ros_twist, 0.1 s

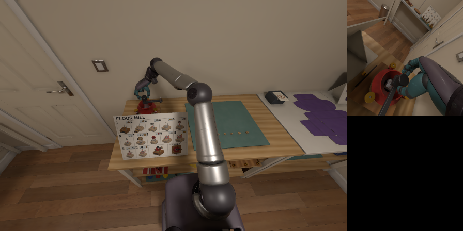R 643 304 238, 0 0 -100, -11 99 0, 36, tips 15 21 125, 23 72 125, 7 71 126, -10 40 66, -21 40 59. Base. Camera 21 149 759, 65 -5 -76, -8 -100 0

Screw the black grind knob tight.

twist: {linear: {x: -0.001, y: -0.004, z: -0.004}, angular: {x: 0.00, y: 0.00, z: -1.12}}
gripper: {position: 0.028}
thumb: {thumb_x: 0.000, thumb_y: 0.000, thumb_z: 0.000}
index: {index_x: 0.000, index_y: 0.000, index_z: 0.000}
middle: {middle_x: 0.000, middle_y: 0.000, middle_z: 0.000}
ring: {ring_x: 0.000, ring_y: 0.000, ring_z: 0.000}
little: {little_x: 0.000, little_y: 0.000, little_z: 0.000}
cmd_vel: {linear: {x: 0.000, y: 0.000}, angular: {z: 0.00}}
